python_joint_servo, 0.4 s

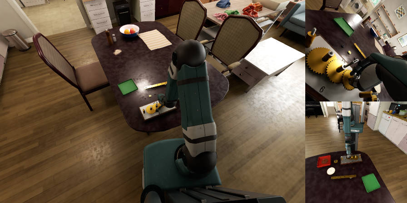R joints -6 44 133 -36 -13, 494 57 72, 7 -13 -99, 96 28 3, 6, tips 15 36 124, 24 57 125, 6 57 125. Torso joints 675. Base. Camera 9 168 863, 54 -4 -84, -8 -100 0
arm.servo_j([-0.113, 0.760, 2.326, -0.630, -0.220])
arm.gripper.move(0.006)
arm.move_thumb(0.015, 0.036, 0.124)
arm.move_index(0.024, 0.057, 0.125)
arm.move_middle(0.006, 0.057, 0.125)
torso.move(0.675)
base.move(0.000, 0.000, 0.000)

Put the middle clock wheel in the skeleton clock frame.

arm.servo_j([-0.114, 0.762, 2.325, -0.630, -0.220])
arm.gripper.move(0.011)
arm.move_thumb(0.015, 0.033, 0.124)
arm.move_index(0.024, 0.060, 0.125)
arm.move_middle(0.006, 0.060, 0.125)
